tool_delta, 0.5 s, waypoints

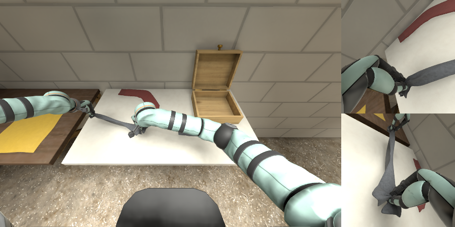R -156 484 326, 0 100 0, -65 0 76, 0, tips 13 31 105, 18 42 105, 4 40 105. L -439 484 420, 0 100 0, 11 0 -99, 0, tips 14 -31 105, 18 -42 106, 5 -40 105. Base. Head 0 45. Camera 1425, 0 76 65, 100 0 0

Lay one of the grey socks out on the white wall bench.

R435459448500500503500t504533482i497478488m500489494 L582491449500500503500t503466482i497521489m499510494 B500500500
